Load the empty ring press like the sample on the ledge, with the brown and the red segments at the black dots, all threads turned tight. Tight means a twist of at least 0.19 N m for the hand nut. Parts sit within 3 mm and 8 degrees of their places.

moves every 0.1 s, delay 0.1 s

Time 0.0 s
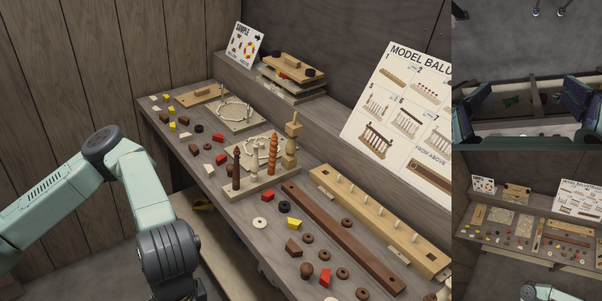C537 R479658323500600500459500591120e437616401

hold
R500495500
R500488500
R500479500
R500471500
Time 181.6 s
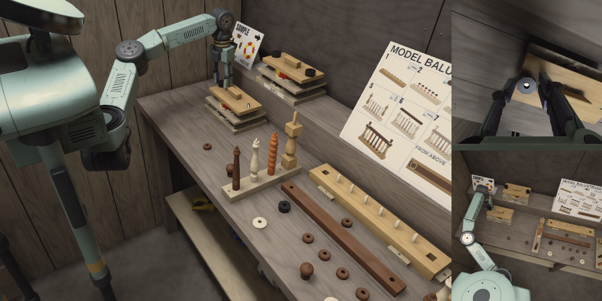C537 R497661577500600500584500445045e423616528

R499500500500442501500
R500499500500441500500
R500499500501444500500
R500500500500452500500
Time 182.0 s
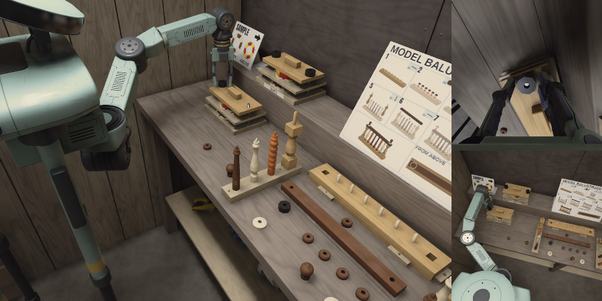C537 R497661577500600500596500527045e423613527

R500500500500465500460
R501500500500480500460
R500500500500493500460
R500500500500499500463
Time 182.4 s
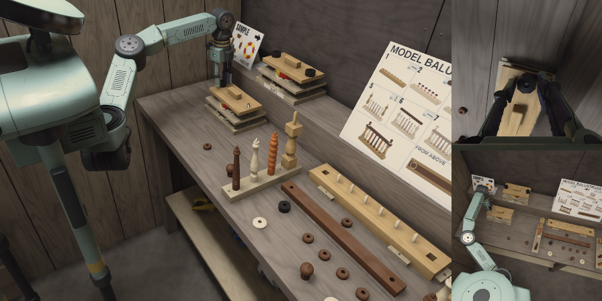C537 R497661577500600500569500572037e423611526

hold
hold
hold
hold
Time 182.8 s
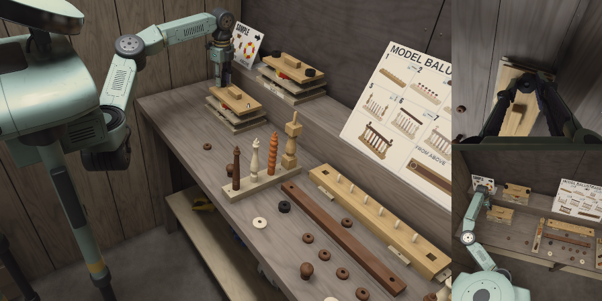C537 R497661577500600500568500573033e423611526

R500500500500503500500
R500500500500513500500
R500500500500527500500
R500501500500541500500
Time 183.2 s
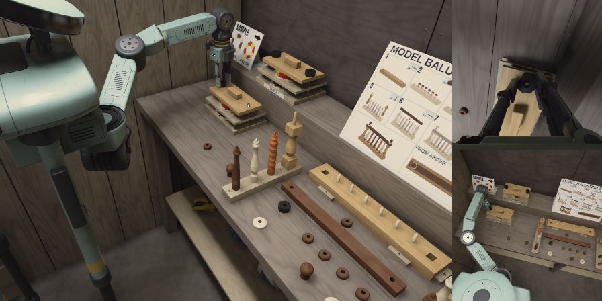C537 R497661577500600500571500570032e423612526

R500501500500552500500
R500501500500556500500
R500501500500558500500
R500501501500559500500
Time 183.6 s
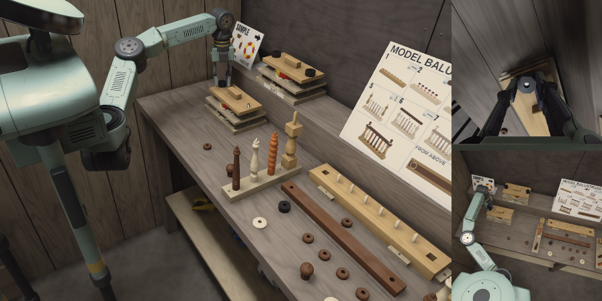C537 R497661577500600500600500505032e423614527

R500501501499558500500
R500501500500558500500
R501501500500558500500
R501501500499557500500
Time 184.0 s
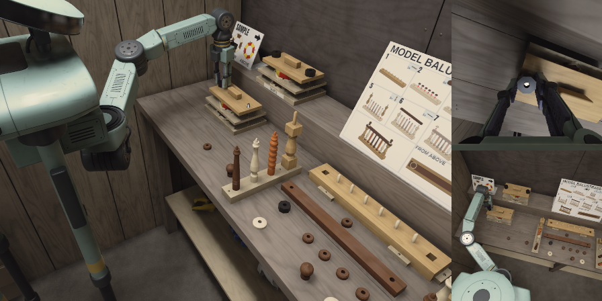C537 R497661577500600500569500427032e422617528

R501501500499557500500
R501501500500558500500
R501501500499558500500
R501501500499558500500
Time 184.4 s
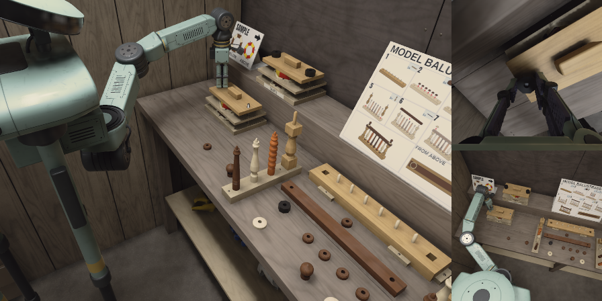C537 R496661577500600500491500400032e422619529

R501501500500558500500
R501501500500557500500
R501501500499558500500
R501501500499558500500
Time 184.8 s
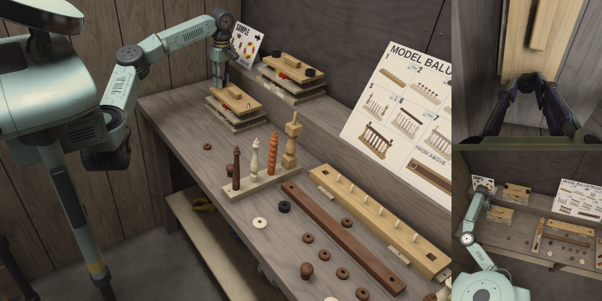C537 R497661577500600500426500432032e423621529

R501501500500557500500
R501501499500558500500
R500501499499557500500
R500500500500547500500
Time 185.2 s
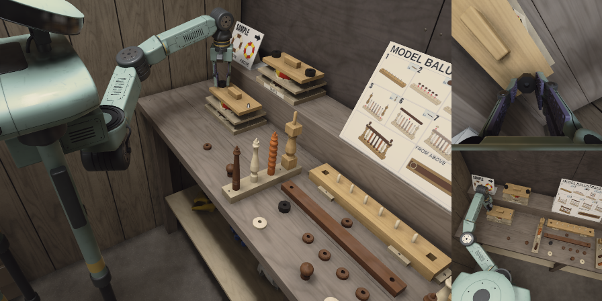C537 R497661577500600500402500522032e423623530

R500500500500536500500
R500500500500520500500
R500500499500507500500
hold
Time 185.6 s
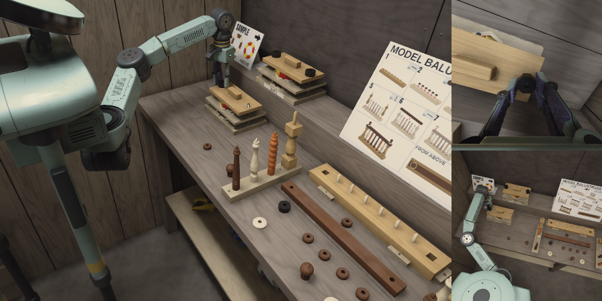C537 R497661577500600500425500567032e423624530

hold
R500500500500500501512
hold
R500500500500500500500
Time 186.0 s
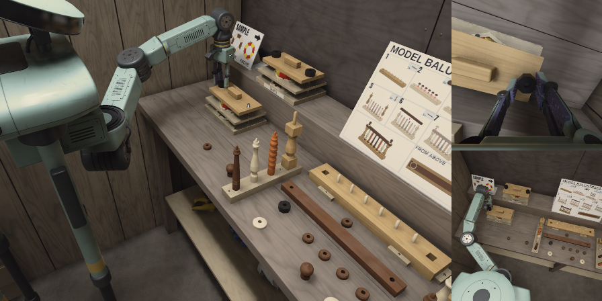C537 R497661577499600500427499569035e423623530

hold
hold
hold
R500500500500493500500
